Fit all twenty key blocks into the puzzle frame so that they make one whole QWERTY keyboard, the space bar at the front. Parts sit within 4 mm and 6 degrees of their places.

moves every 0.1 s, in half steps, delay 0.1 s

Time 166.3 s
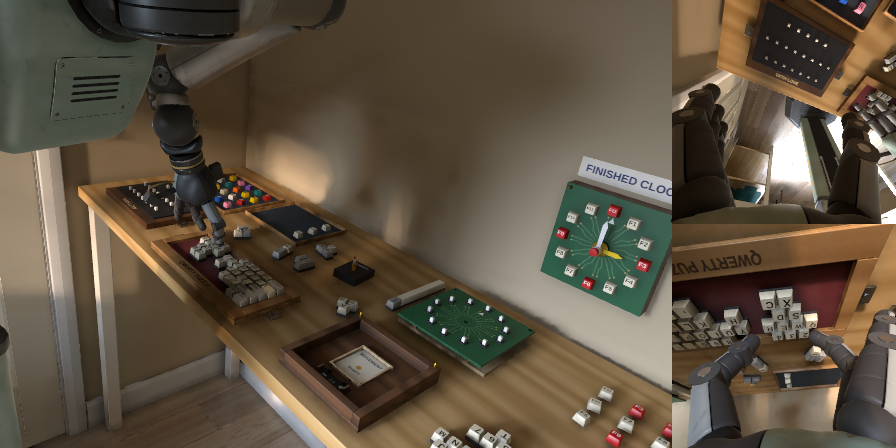C522 R451606483520596521435497576056t500462645i523595636m500537647r477596635e494494466 L392557540499600499587500451126t500576645i523426647m500426647r477426647e336446508

R597482525493506511500i500509492e601472446
R611492529489506513500i500508493e602480436
R615498528489508513500r500503497
R611500529489508513500
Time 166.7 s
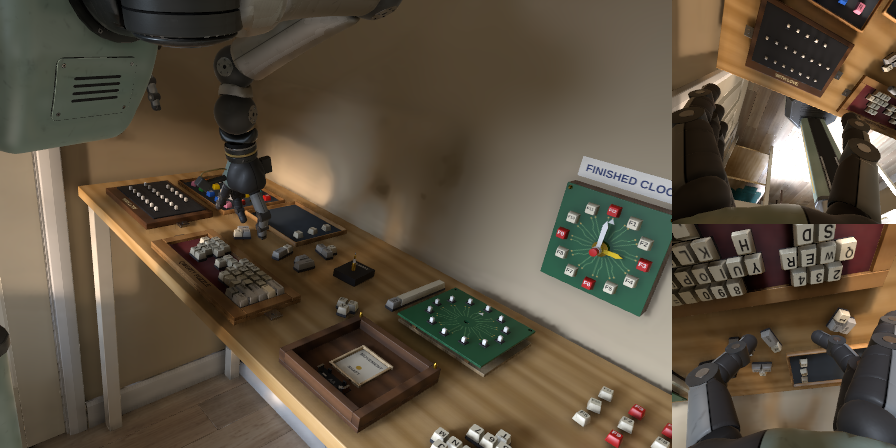C522 R473603489513598513439497579060t500460645i523600631m500538647r477600632e515487455 L393557540499600499587501451126t500576645i523426647m500426647r477426647e336446508

R609504530491506512500
R611514529492506514500e553528452
R603524524492506514500e540538462 Le504500507
R590530520493506511500
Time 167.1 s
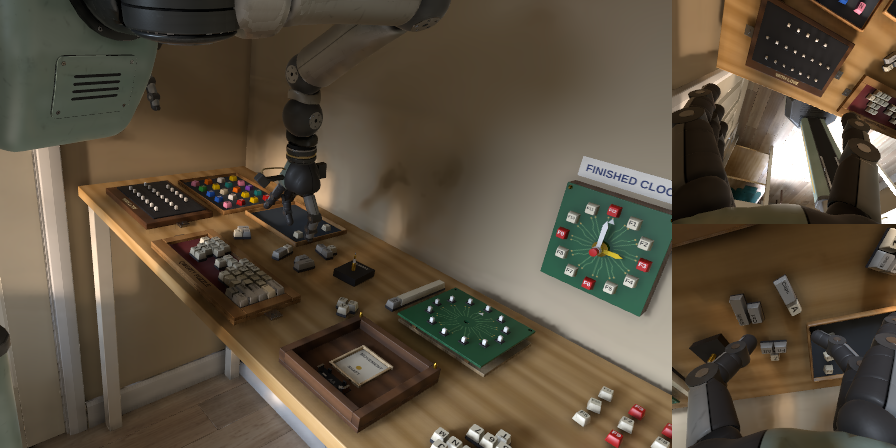C522 R497605497503600506444497583060t500460645i523602630m500538647r477600631e529489443 L392557540499600500587500451126t500576645i523426647m500426647r477426647e336446508

R560528515497504507500
R536518509499502503500
R515510502
hold
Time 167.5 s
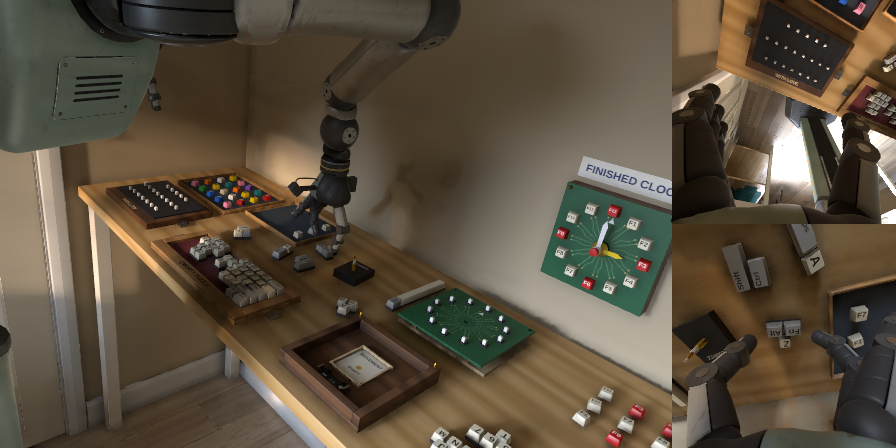C522 R509611500498600503446496584060t500460645i523602630m500538647r477600631e532494440 L393557540499600499587501451126t500576645i523426647m500426647r477426647e335446508

R499498498500500500500
hold
hold
hold
hold
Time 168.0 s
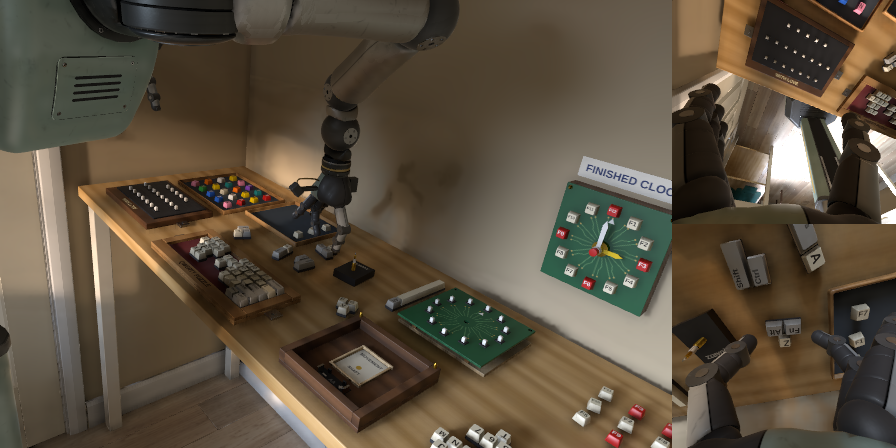C522 R509611500498600503446496584060t500460645i523602630m500538647r477600631e532495440 L393557540499600499587501451126t500576645i523426647m500426647r477426647e335446508

hold
R498498497
hold
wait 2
R501508497t500503501i500501499m500496500r500502498
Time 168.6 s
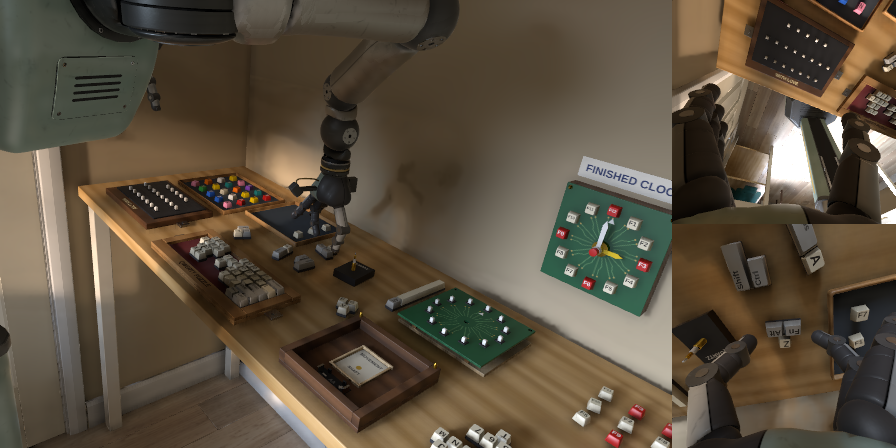C522 R508611500498600503446496584060t500460645i523602630m500538647r477600631e532495440 L393557540499600499587501451126t500576645i523426647m500426647r477426647e335446508

R502518499499502498500t500507501m500493500
R500524500t500510500m500490500
R500520500t500511500m500489500r500503497
R499512498t500504499i500501499m500494499r500503498
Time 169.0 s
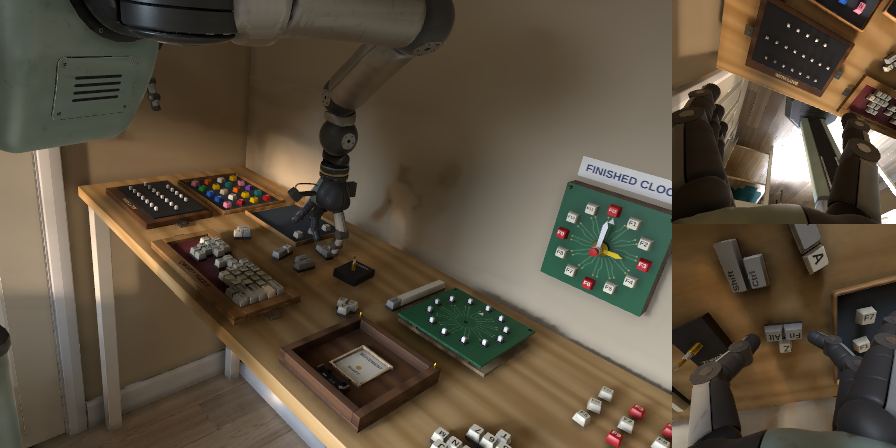C522 R509614500499600502447497584049t500465645i523601631m500532647r477599632e531497441 L393557540499600499587501451126t500576645i523426647m500426647r477426647e335446508

Rt500501500i500502498m500499500r500503497
Rt500503499m500496499
Rt500507499i500500499m500491498r500499501
Rt500510498i500497503m500486496r500494505
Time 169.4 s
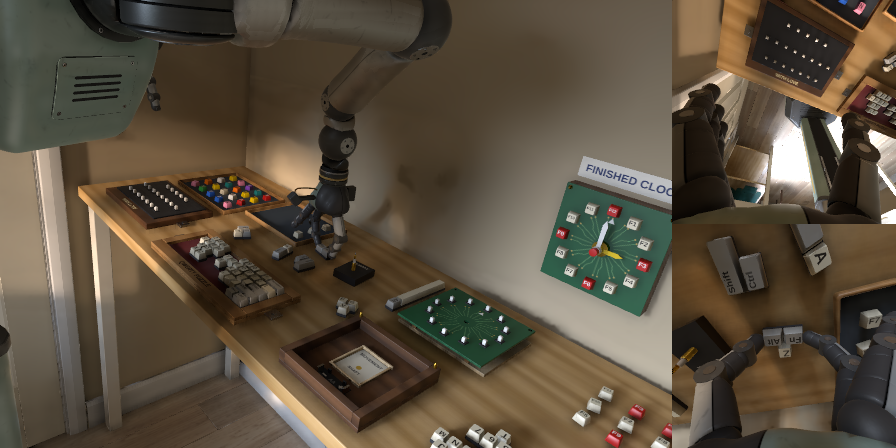C522 R509616500499600502447497584041t500469645i523600631m500528647r477601630e531498442 L393557540499600499587501451126t500576645i523426647m500426647r477426647e335446508

R501498497i500494505m500486496
R501490497t500509498i500494505r500494505
R496480498i500494505r500494505
R482468494i500495503r500493505
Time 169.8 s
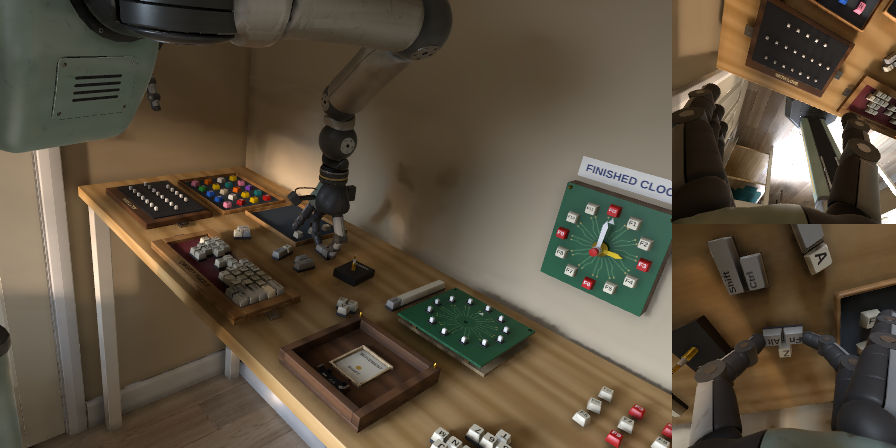C522 R509615500499600502446497584038t500471645i523595636m500527646r477596635e531498441 L393557540499600499587501451126t500576645i523426647m500426647r477426647e335446508

R467462487500498500500
R445462482500496500500e494476506
R423466477500496500500i500502499r500496502e489476513
R405480471500494500500
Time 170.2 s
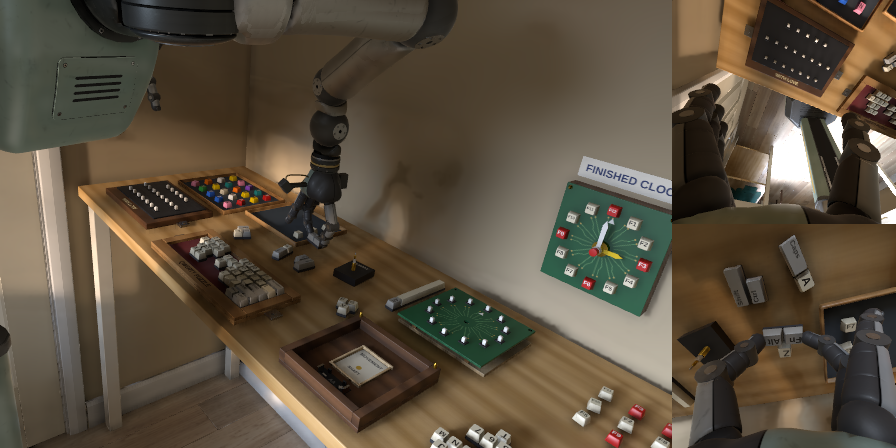C522 R502608498499600503445497584038t500471645i523586642m500527646r477589640e531493441 L393557540499600499587501451126t500576645i523426647m500426647r477426647e335447508

R396494472500494500500i500503498m500487497r500496503
R394500468498494501500r500495503
R395498470498492501500r500497502
R392500469500492500500r500501499e453508542
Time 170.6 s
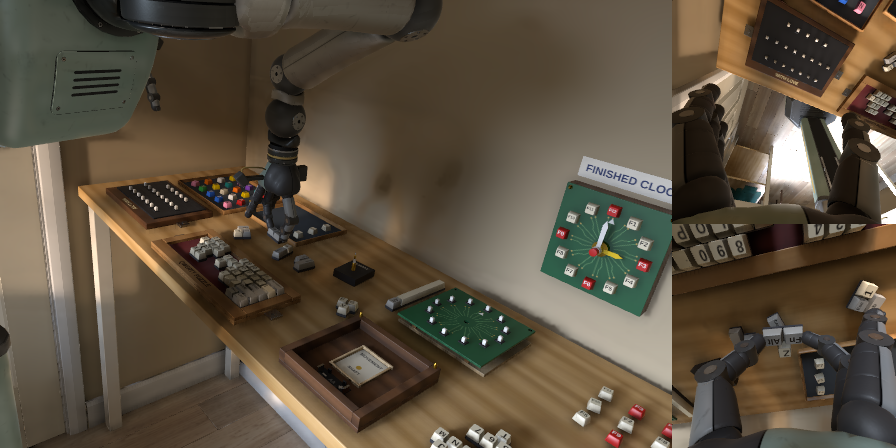C522 R480606492499600502442497581038t500471645i523587641m500527646r477585642e526493446 L392557540499600499587501451126t500576645i523426647m500426647r477426647e336446509

R394500468501494502500r500501499e450508544
R394498468501494502500e444512543
R398500471500494500500r500498501e436516546
R408506472500494500500
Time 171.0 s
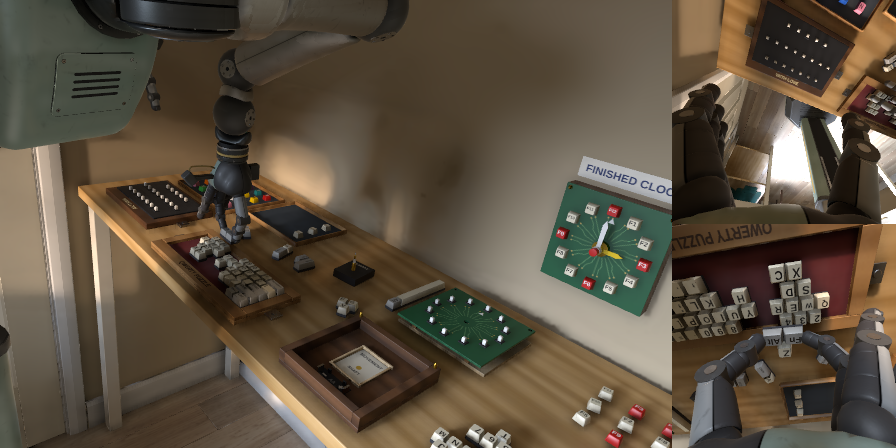C522 R456605485498600502438497578038t500471645i523586642m500527646r477584643e515495456 L392557540499600500587501451126t500576645i523426647m500426647r477426647e336446509

R423506477500494500500r500497501
R446506484
R467508487
R486504492501498502500r500497501
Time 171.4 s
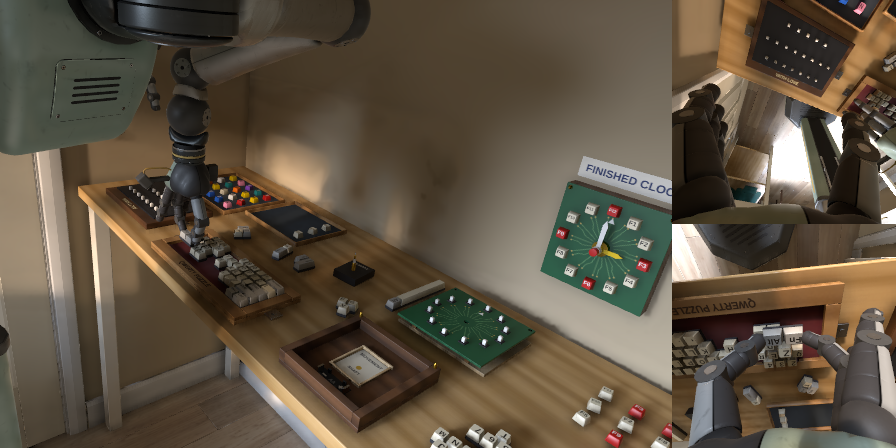C522 R439607480499600502435498576038t500471645i523586642m500527646r477581644e503499463 L392557540499600499587500451126t500576645i523426647m500426647r477426647e336447508

hold
hold
hold
hold
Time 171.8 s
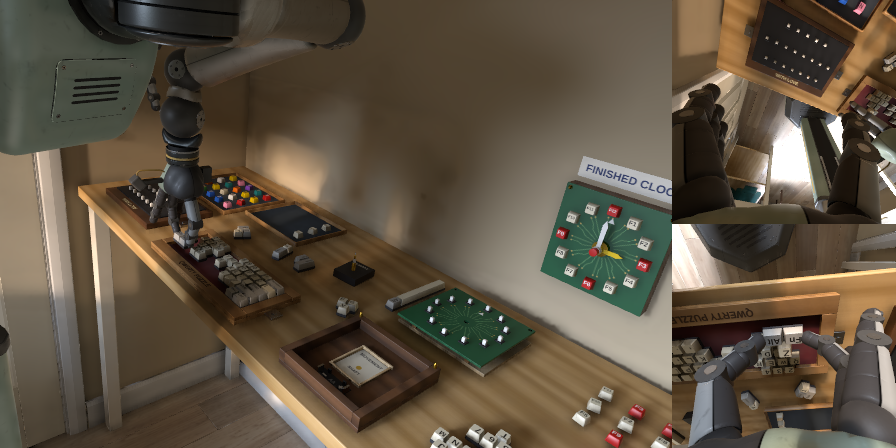C522 R437608480498600502434497575038t500471645i523586642m500527646r477578645e502500463 L393557540499600499587501451126t500576645i523426647m500426647r477426647e336447508

R499502498
R500508500
R500514500
R501516497500502500500
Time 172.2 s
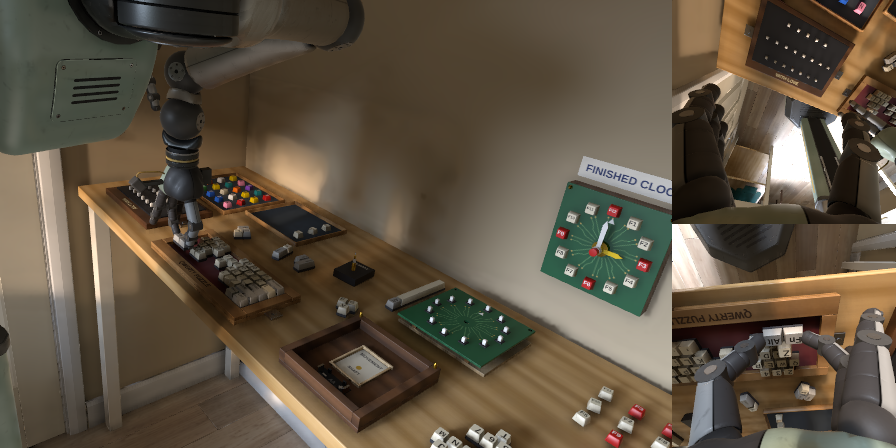C522 R437609480498600502434497575038t500471645i523586642m500527646r477578645e502501463 L392557540499600499587500451126t500576645i523426647m500426647r477426647e336447508

R501514497
R501512497
R500510496
R500508496
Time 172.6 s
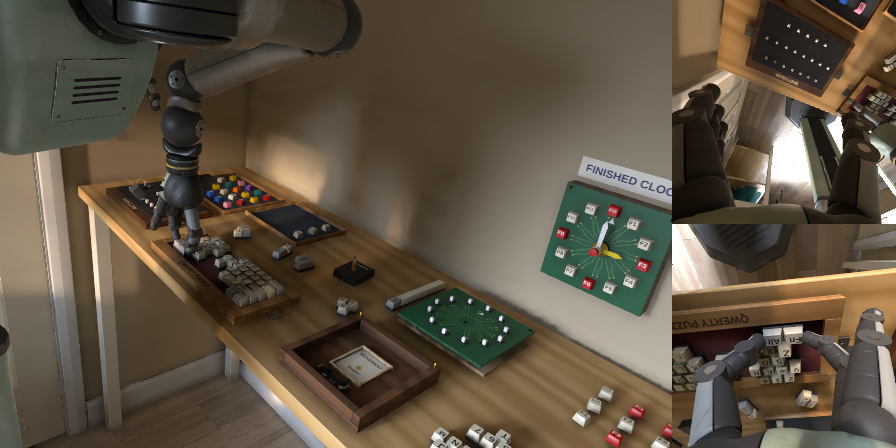C522 R437612480498600502435497576038t500471645i523586642m500527646r477578645e501503463 L392557540499600499587501451126t500576645i523426647m500426647r477426647e336447508

R500504496
R501502495
hold
hold
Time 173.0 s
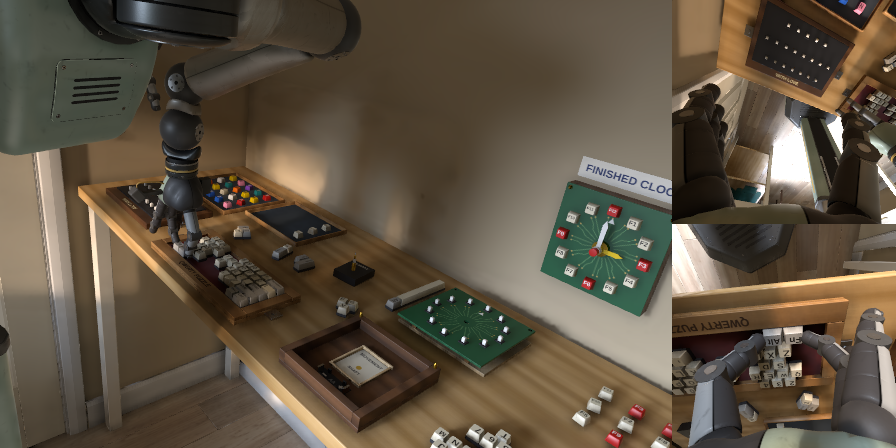C522 R437614479498600502435497576038t500471645i523586642m500527646r477578645e501504463 L392557540499600499587500451126t500576645i523426647m500426647r477426647e336447508

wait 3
R502500499
hold
hold
Rt500507499i500502499m500490498
Rt500502499i500501500m500497499
Rt500499500m500501500
hold
Rt500499500
R501498497t500499500m500501500
R501490497t500497500i500502499m500503500r500502499
R503480498t500494500i500507495m500506500r500509495
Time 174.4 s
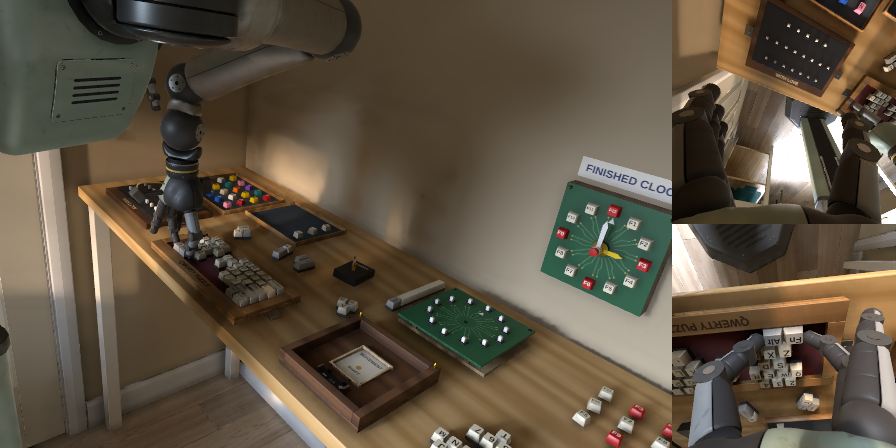C522 R437614480498600502435497576042t500469645i523585642m500529647r477578645e501504463 L392557540499600499587500451126t500576645i523426647m500426647r477426647e336447508

R512468497t500495500i500506496m500505500r500514492e508472498
R525460499t500497500i500510492r500514492
R549460500i500508494m500501500r500511493
R574468502i500508493r500509493
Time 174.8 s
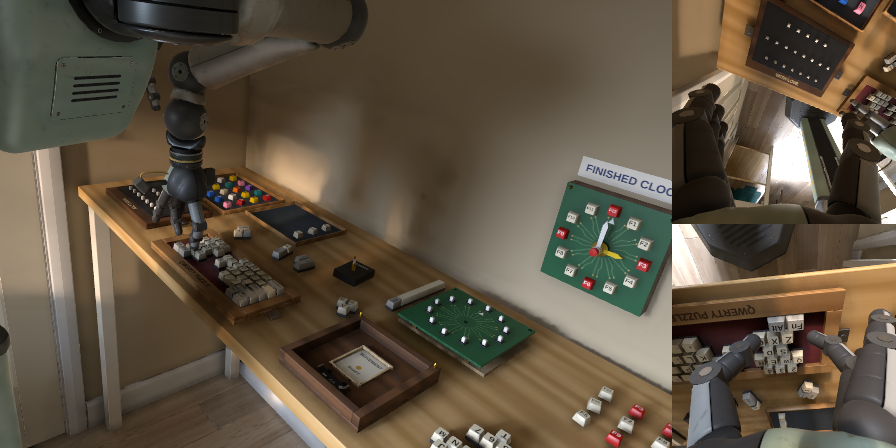C522 R440607480498600502435497576051t500465645i523592638m500534647r477590638e504499462 L392557541499600499587500451126t500576645i523426647m500426647r477426647e336446508

R596480505500502500500i500507494r500508494
R607492503
R610496504500502500500r500504497e567480445
R613498504e562480444
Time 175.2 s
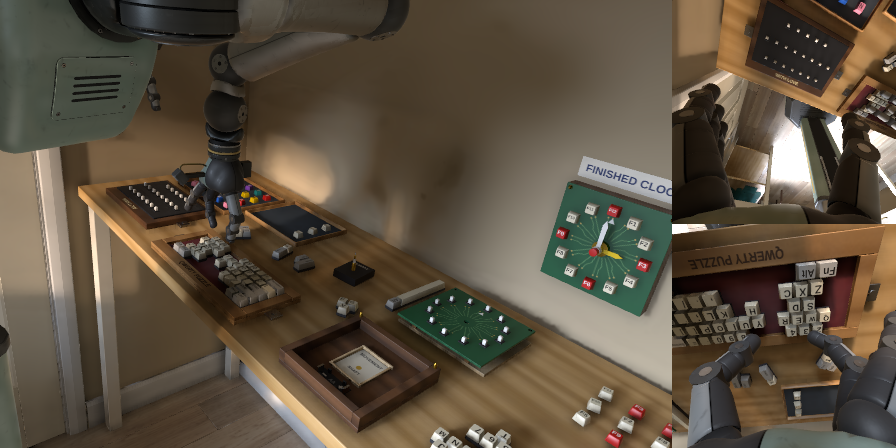C522 R459603481498600502435497576051t500464645i523601631m500534647r477601631e519494453 L393557540499600499587500451126t500576645i523426647m500426647r477426647e336447508

R611506505500502500500i500501499
R611514505
R597524502
R584528503
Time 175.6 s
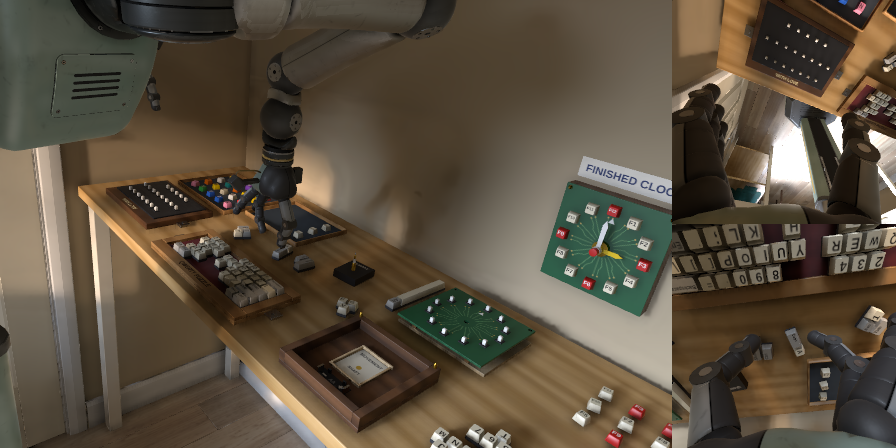C522 R484605484498600502436497577051t500464645i523602629m500534647r477602630e532492440 L392557540499600499587500451126t500576645i523426647m500426647r477426647e336446508

R559526501502502499500
R538518501e505504492
R518510499
R504502500500500500500
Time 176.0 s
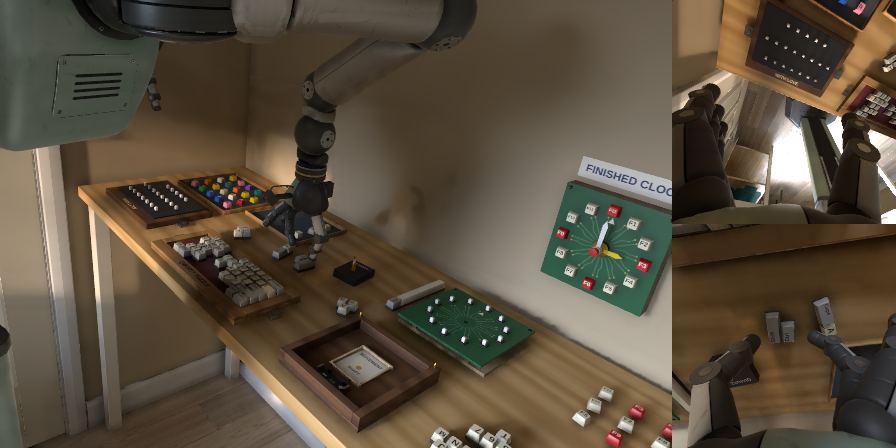C522 R498610484498600503437496577051t500464645i523602629m500534647r477602630e536494434 L393557540499600500587501451126t500576645i523426647m500426647r477426647e336446509

hold
hold
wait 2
R497498499
hold
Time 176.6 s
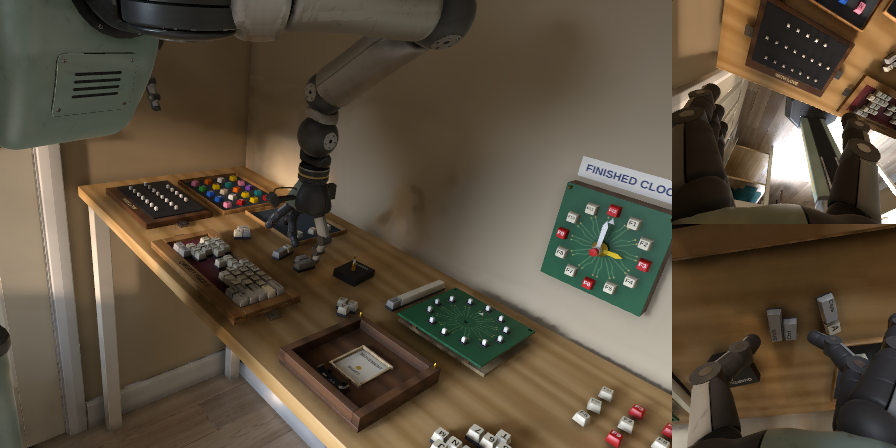C522 R498611485498600503437496577051t500464645i523602629m500534647r477602630e536494435 L393557540499600499587501451126t500576645i523426647m500426647r477426647e336446509

R499498498
hold
hold
R500508496t500503500m500497500
R500518496500502500500t500507500m500493500
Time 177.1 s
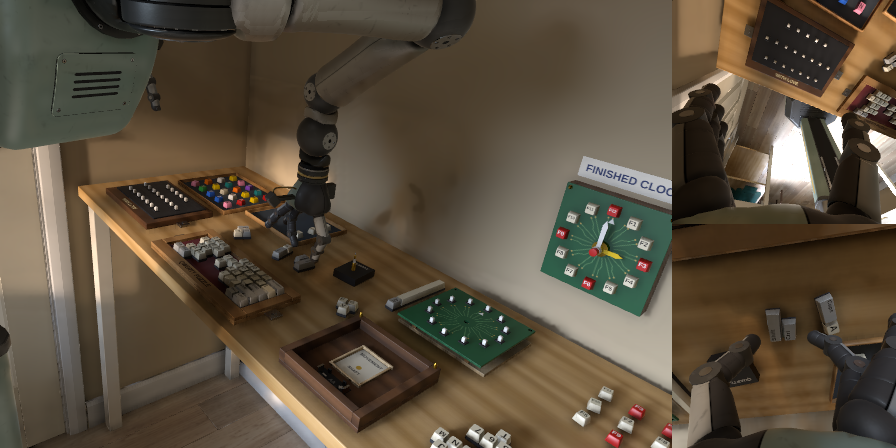C522 R498611485498600503437497577051t500464645i523602629m500534647r477602630e536494435 L393557540499600499587501451126t500576645i523426647m500426647r477426647e336446509

R500524496t500510500m500490500
R501520497t500512500m500489500e500528500
R501512497t500503499i500499501m500495499e502526496
Rt500501500i500501500m500499500e502518496
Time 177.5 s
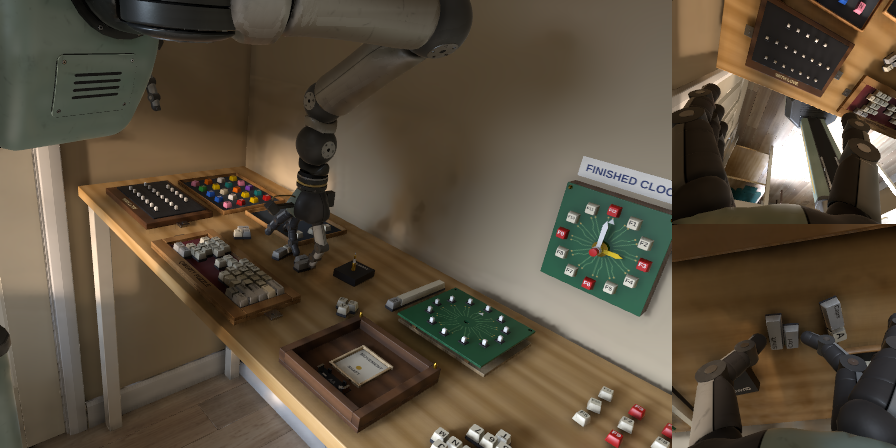C522 R498615485498600503438497578034t500473645i523602629m500525647r477602630e536498435 L393557540499600499587501451126t500576645i523426647m500426647r477426647e336446508

Rt500502499m500497499
Rt500506499i500497503m500492498r500497502
R499498498t500509498i500494505m500487496r500494505
R499496498t500509498i500492506m500487496r500494505
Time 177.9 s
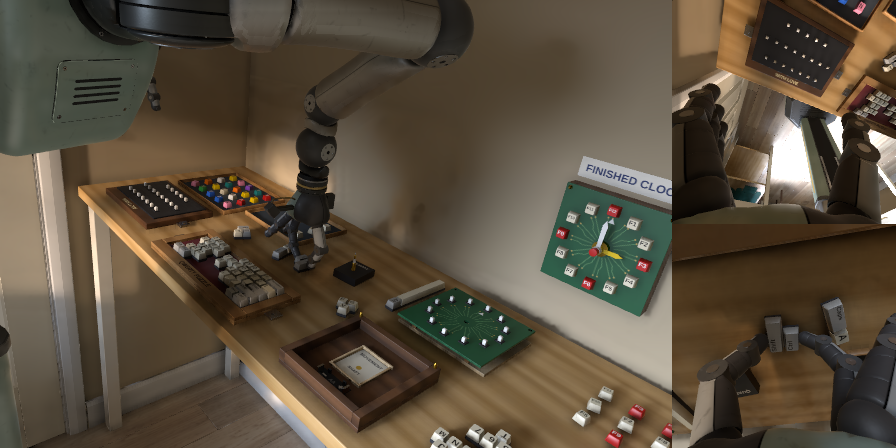C522 R498616484498600503438497578031t500474645i523602630m500523646r477601630e537500434 L393557540499600499587501451126t500576645i523426647m500426647r477426647e335447508

R499490498i500493505r500494505
R496482498i500494505r500494505
R487468498500492500500i500493504r500493505
R474460499500480500500i500493504r500493504
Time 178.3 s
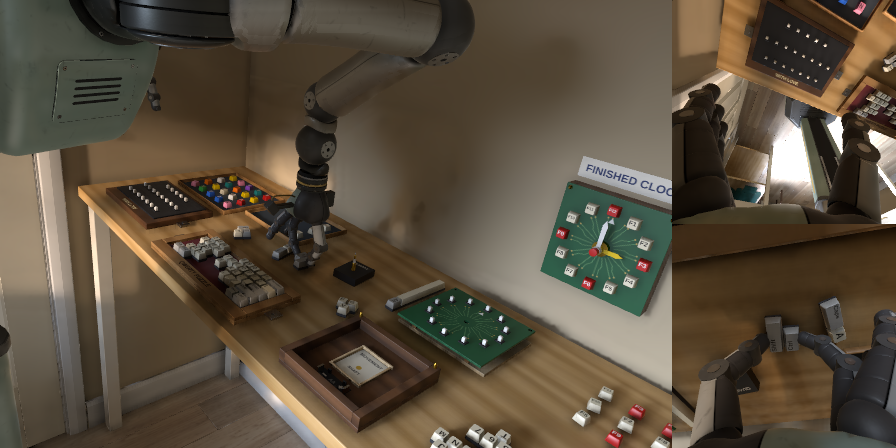C522 R498614484498600503438497578029t500475645i523594636m500522646r477594636e537499434 L393557540499600499587501451126t500576645i523426647m500426647r477426647e335447508

R454460502500468500500i500496502r500495504
R438468502500458500500r500494504
R427480502500448500500r500494503
R419492505500442500500r500498501
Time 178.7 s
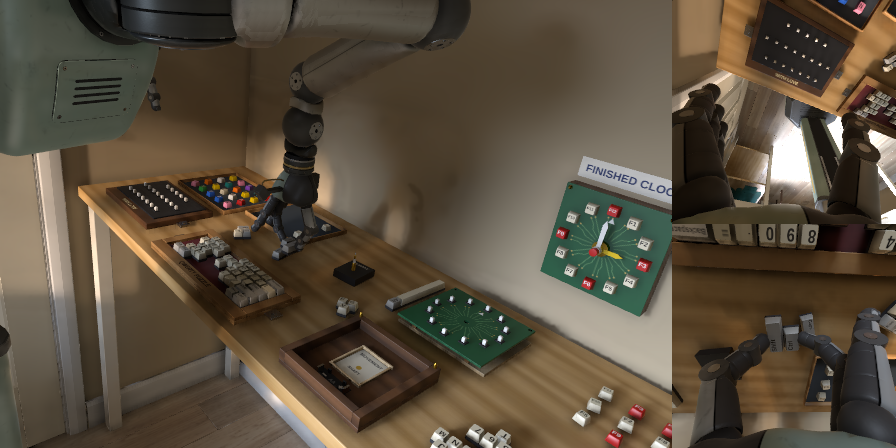C522 R489606485497600502422496562029t500475645i523584643m500522646r477587641e534494437 L393557540499600499587501451126t500576645i523426647m500426647r477426647e335447508

R419498505500440500500r500499500e449494554
R418498503500440500500r500497501e444490555
R418498503500442500500
R415500502500440500500r500496502
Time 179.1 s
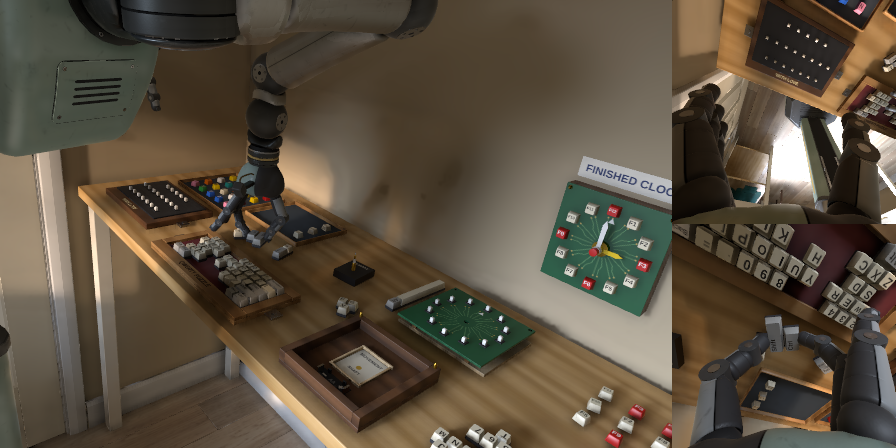C522 R471605486497600501403496522029t500475645i523584643m500522646r477583643e524492448 L393557540499600499587501451126t500576645i523426647m500426647r477426647e336447508

R419500502500442500500
R420498504500442500500
R418498503500440500500e424494544
R418500503500442500500
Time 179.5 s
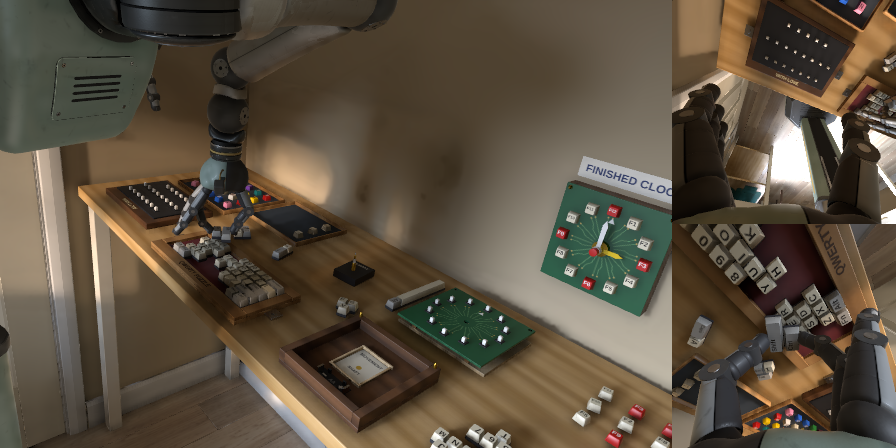C522 R453605487496600500403496478029t500475645i523584643m500522646r477579645e510492458 L392557540499600499587501451126t500576645i523426647m500426647r477426647e336447508

R429504503500450500500
R440506501500456500500
R460506499500470500500
R476506498500482500500
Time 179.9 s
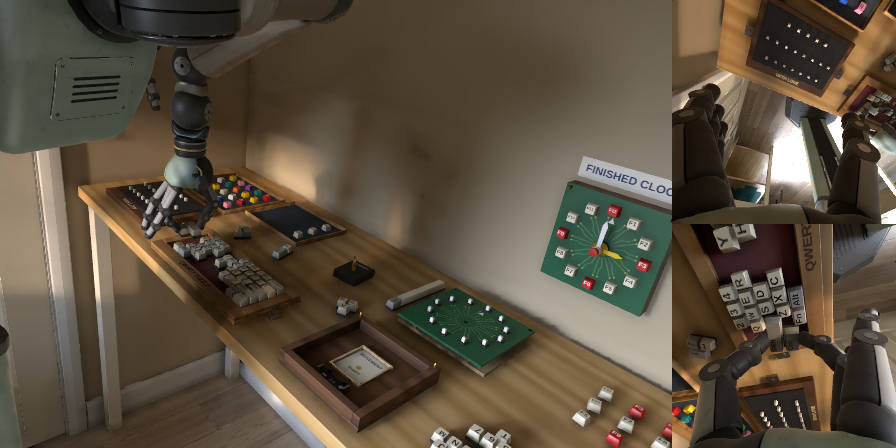C522 R436606487497600498419497441029t500475645i523584643m500522646r477579645e495491466 L392557540499600499587500451126t500576645i523426647m500426647r477426647e336447508

R490504499500490500500
R499500498501494502500
hold
R501498497500500500500
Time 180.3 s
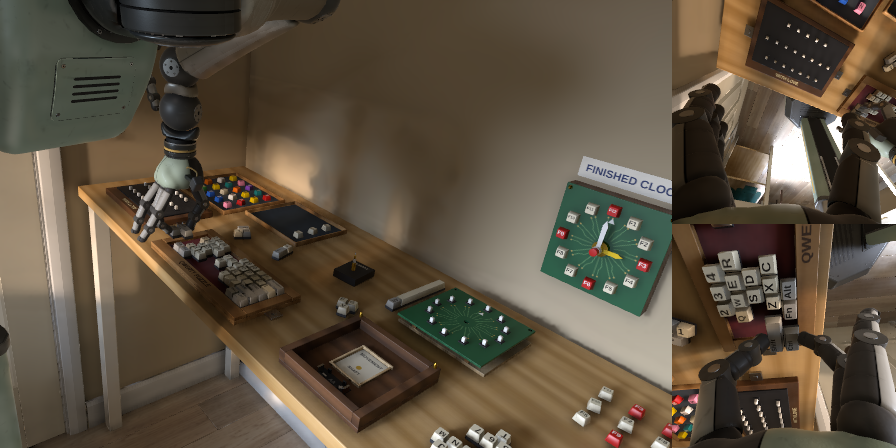C522 R433607487497600498425496433029t500475645i523584643m500522646r477579645e492491467 L392557540499600499587501451126t500576645i523426647m500426647r477426647e336447508

hold
hold
R501502497
R502508496
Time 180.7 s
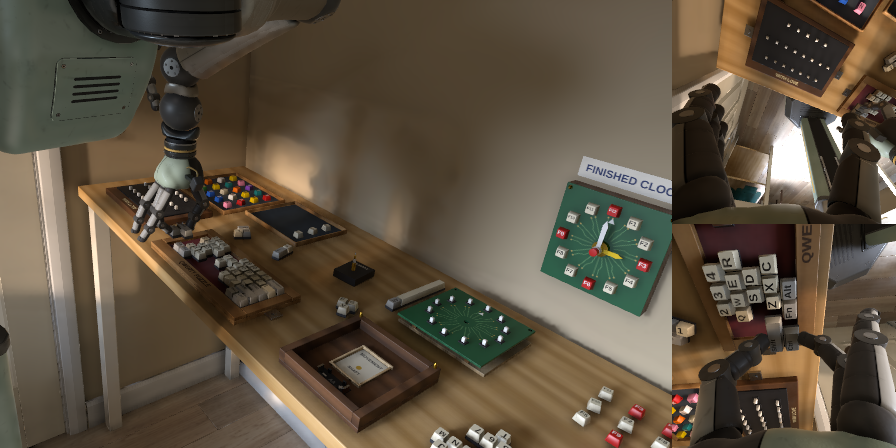C522 R433607487497600498425496433029t500475645i523584643m500522646r477579645e492491467 L392557540499600499587500451126t500576645i523426647m500426647r477426647e336447508

R502514496
R502516496
R502516496
R501514497
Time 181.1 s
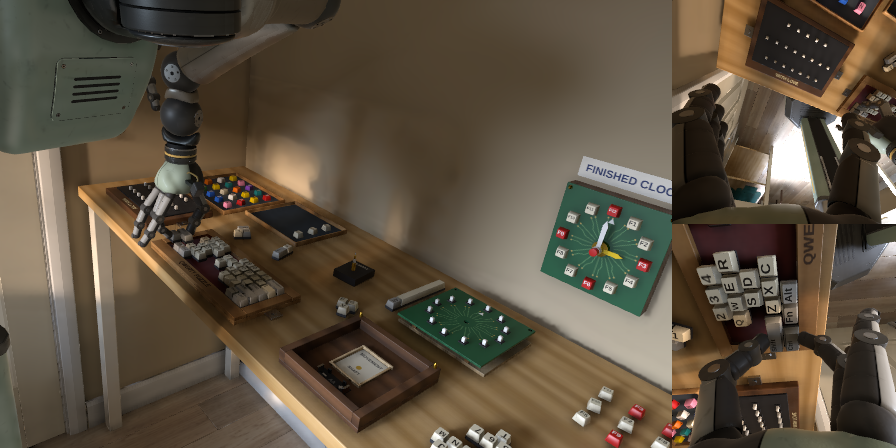C522 R433610487497600497425496434029t500475645i523584643m500522646r477579645e492494467 L392557540499600499587500451126t500576645i523426647m500426647r477426647e336447508

R501514497
R498510497
hold
R499502498
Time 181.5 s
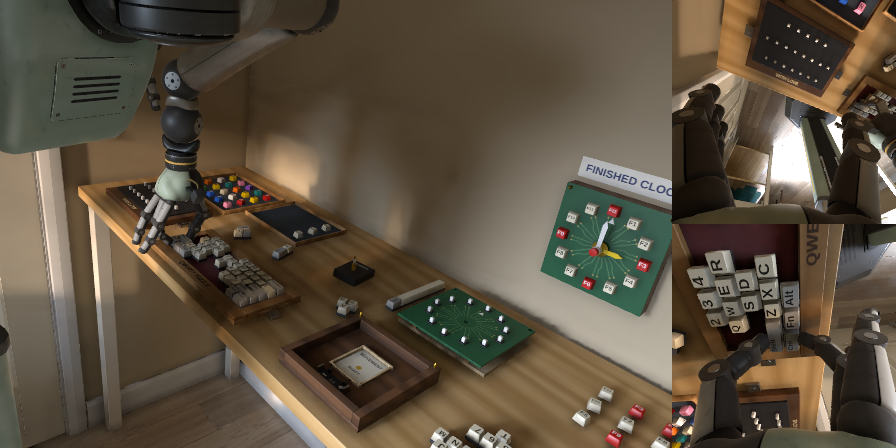C522 R433614487497600497425496433029t500475645i523584643m500522646r477579645e491496467 L392557540499600499587501451126t500576645i523426647m500426647r477426647e336447508

hold
hold
hold
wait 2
R501498497500502500500t500504499i500503499m500494499
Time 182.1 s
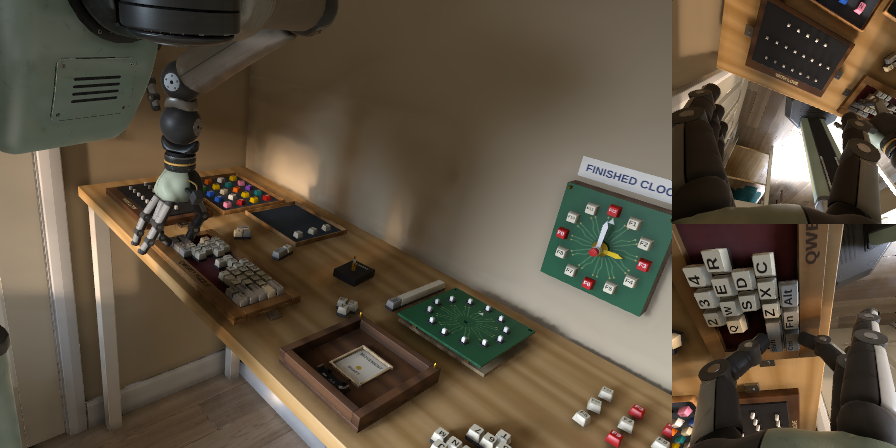C522 R433614487497600498425496433029t500475645i523584643m500522646r477579645e491496467 L392557540499600499587500451126t500576645i523426647m500426647r477426647e336447508

Rt500499500i500501500m500499500
Rm500501500
Rt500499500i500498501
Rt500499500m500501500
R501498497t500499500i500499500m500501500r500502499
R501490497t500495500i500505497m500505500r500506497e497486502
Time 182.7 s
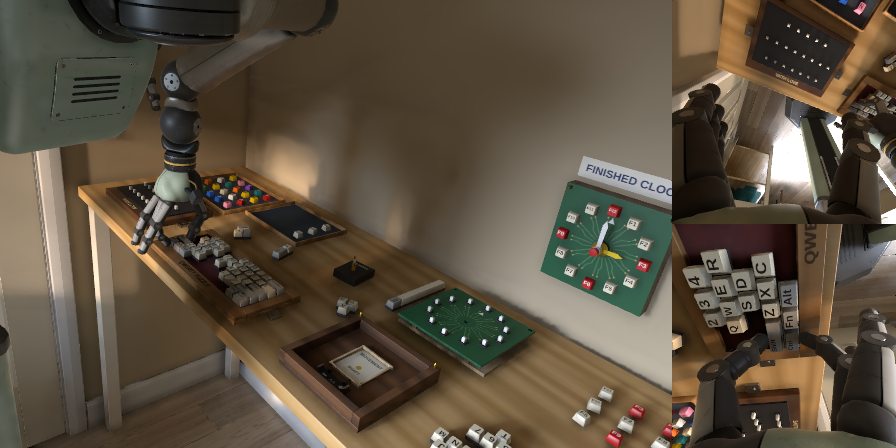C522 R433614487497600497425496434032t500474645i523583643m500524646r477579645e491496467 L392557540499600499587501451126t500576645i523426647m500426647r477426647e336447508

R503478498t500491500i500512492m500509500r500514492e500478500
R516466500500496500500t500489500i500513491m500511500r500516490e513474494
R532458499500494500500t500488500i500513490m500512500r500513491
R560460503500490500500t500490500i500509493m500510500r500511492
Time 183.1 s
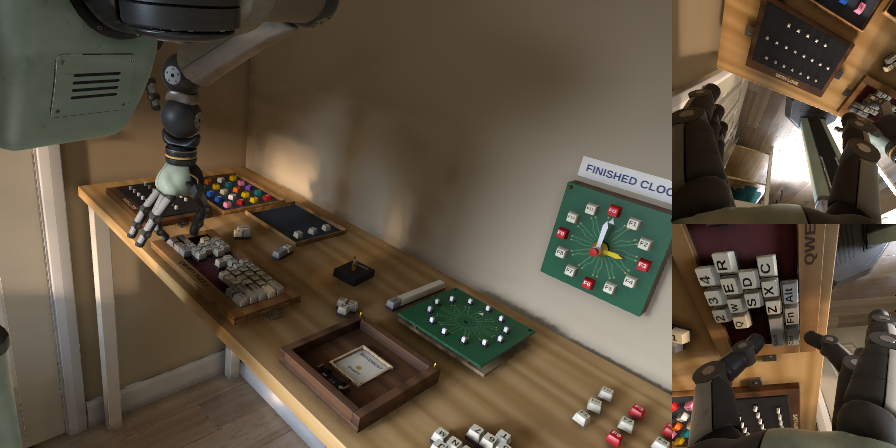C522 R434610487497600497426496433047t500467645i523592637m500532646r477591638e492492467 L392557541499600499587500451126t500576645i523426647m500426647r477426647e336446508

R585468505500488500500i500506495m500506500r500507494
R605482507500484500500i500503497r500505496
R614494510500482500500i500501499
R618502510499482498500i500503497e558482465
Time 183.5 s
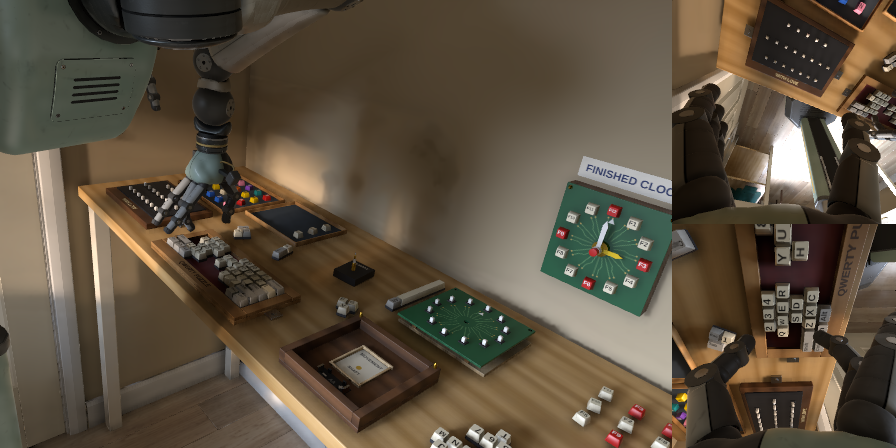C522 R451603489497600498432497427065t500458645i523601631m500541646r477601630e504485461 L393557540499600499587500451126t500576645i523426647m500426647r477426647e336447508

R615510508499482498500e554496465
R608520509502484499500e557522463
R592528505502486499500e555544464
R568526503500490500500e533536478
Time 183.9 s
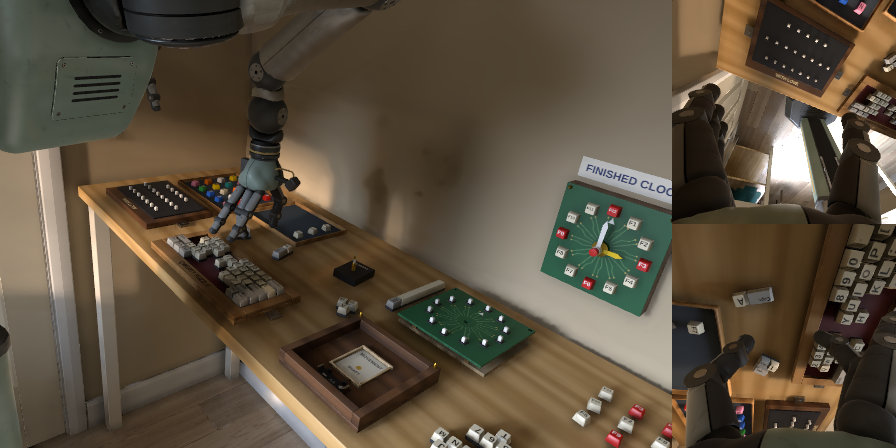C522 R476606492498600497442497418065t500457645i523600631m500541646r477603629e518485453 L392557540499600499587500451126t500576645i523426647m500426647r477426647e336447508

R540520501500494500500e514522489
R519510500501496497500
hold
hold
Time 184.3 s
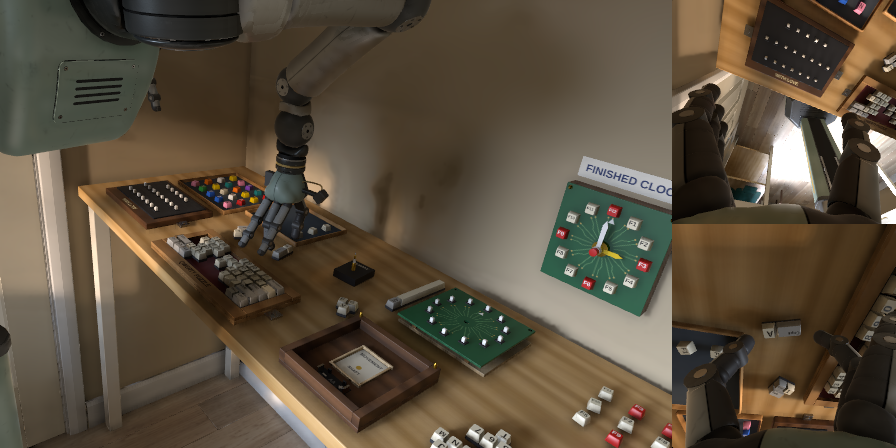C522 R486611493498600497447497415065t500457645i523600631m500541646r477602629e523490449 L393557540499600499587501451126t500576645i523426647m500426647r477426647e335447508

hold
hold
hold
R499510498t500504500i500503498m500496500
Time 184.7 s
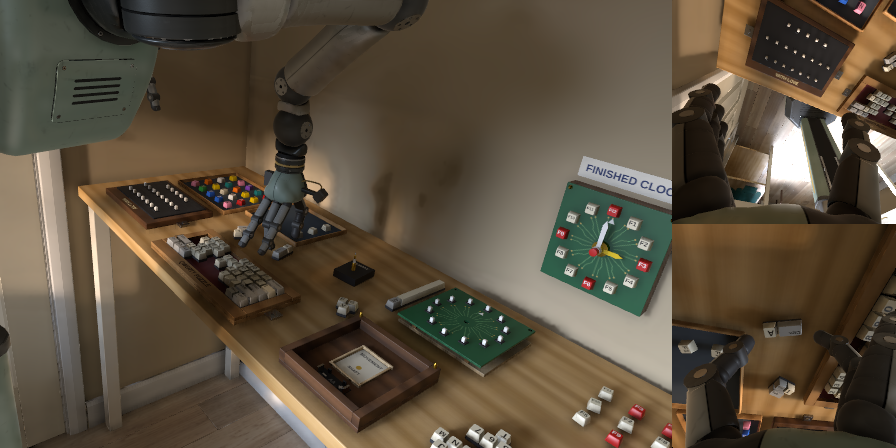C522 R486611494499600498447497415065t500457645i523600631m500541646r477602629e523490449 L392557540499600499587500451126t500576645i523426647m500426647r477426647e335447508

R499520498501500502500t500507500m500493500e504526500
R499524498t500510500m500490500e506534499
R502522499t500511500m500489500e503532501
R501514497500502500500t500503500i500499500m500495500
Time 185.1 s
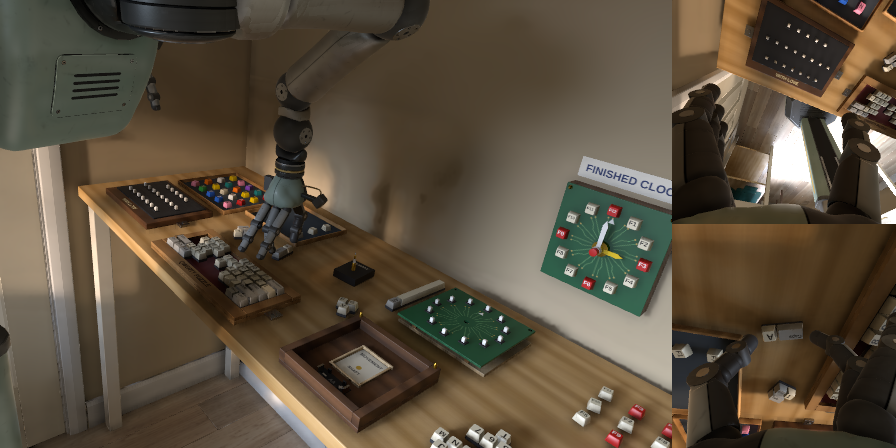C522 R486614494498600498447497415054t500463645i523602630m500535647r477602629e523494449 L392557541499600500587501451126t500576645i523426647m500426647r477426647e336446508

Ri500501500m500499500
Rt500502499m500496499
Rt500506499i500498502m500491498r500498502
Rt500510498i500494505m500487497r500494505
